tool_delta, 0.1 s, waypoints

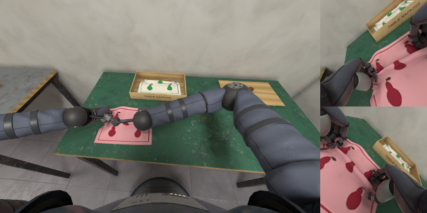R -88 542 314, -2 100 0, -12 0 99, 32, tips 13 21 125, 21 68 126, 4 67 125, -13 62 122, -28 68 110. L -270 539 324, 2 100 -1, -5 -1 -100, 0, tips 20 -50 119, 21 -62 124, 5 -40 121, -13 -49 122, -28 -51 109. Base. Head 0 52. Camera 557, 0 79 62, 100 0 0

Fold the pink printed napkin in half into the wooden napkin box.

R493499504500499501492t502506500i500496500m501496500r500496500l500497500 L505499500t499489494i500512496m500500499r500500500l500500500 B500500500 E501499
